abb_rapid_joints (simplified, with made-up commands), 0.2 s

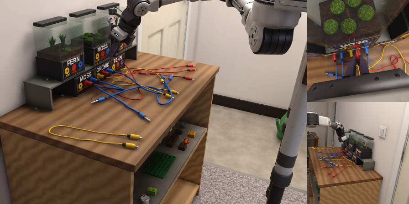R joints 60 106 -95 112 78 -62 58, 805 -28 126, 48 0 -88, 1 -100 0, 12. Torso joints 606. Camera 166 1032 525, 35 -83 -44, -91 -42 5
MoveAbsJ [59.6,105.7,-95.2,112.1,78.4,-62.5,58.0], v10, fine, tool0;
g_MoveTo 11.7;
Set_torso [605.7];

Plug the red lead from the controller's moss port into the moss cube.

MoveAbsJ [58.4,105.4,-95.4,110.1,78.5,-62.4,57.1], v50, fine, tool0;
g_MoveTo 0.4;
